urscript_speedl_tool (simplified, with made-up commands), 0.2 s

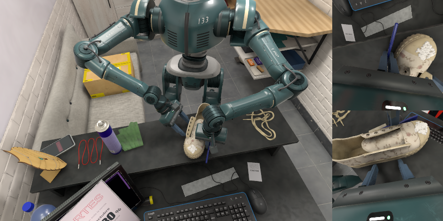R 15 763 496, 60 74 -30, -45 1 -89, 56. L 107 770 406, 1 100 1, -96 1 27, 5. Base. Camera 785, -7 79 61, 100 9 0

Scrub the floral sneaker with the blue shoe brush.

right: speedl(in_tool([0.000, 0.000, 0.000, 0.00, 0.00, 0.00]), a=5)
right: rq_move(125)
left: speedl(in_tool([0.018, 0.010, 0.000, 0.00, 0.00, 0.00]), a=5)
left: rq_move(255)
set_base([0.000, 0.000, 0.00])
